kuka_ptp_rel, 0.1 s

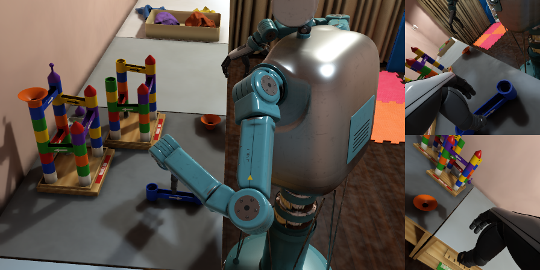R joints 69 73 -69 127 62 -55 28, 460 -251 899, 0 0 -100, 87 50 0, 57, tips 15 11 124, 21 82 126, 4 83 126. L joints -36 40 37 135 80 -74 -49, 263 339 815, 0 0 -100, -57 82 0, 51, tips 15 -13 124, 21 -79 126, 4 -80 125. Torso joints 256. Base. Camera -381 1066 1663, 50 -66 -57, -78 -63 4

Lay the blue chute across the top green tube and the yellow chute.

R: GRIP(57.2)
L: PTP_REL {A1 0.04, A2 -0.16, A3 -0.50, A4 -0.36, A5 -0.33, A6 0.30, A7 -0.39}
L: GRIP(50.0)
L: SET_thumb({thumb_x -0.1, thumb_y -2.0, thumb_z 0.0})
L: SET_index({index_x 0.6, index_y 2.5, index_z 0.0})
